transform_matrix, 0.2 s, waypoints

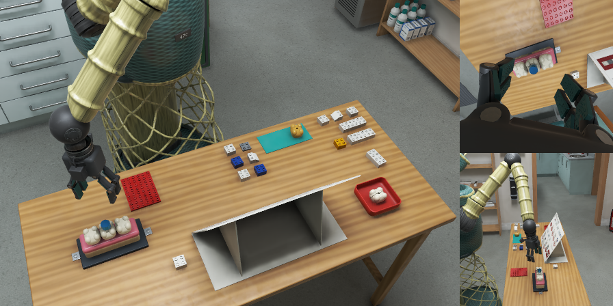R 469 -485 225, 13 0 -99, 78 61 10, 82. Base. Camera 1195 -675 1204, -48 42 -77, 65 76 1
matrix: -0.609 0.783 0.127 0.469 0.789 0.615 -0.002 -0.485 -0.079 0.099 -0.992 0.225; gripper: 0.082
base: 0.000 0.000 0.000

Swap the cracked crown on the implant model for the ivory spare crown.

matrix: -0.610 0.782 0.127 0.469 0.788 0.615 -0.001 -0.485 -0.079 0.099 -0.992 0.226; gripper: 0.095
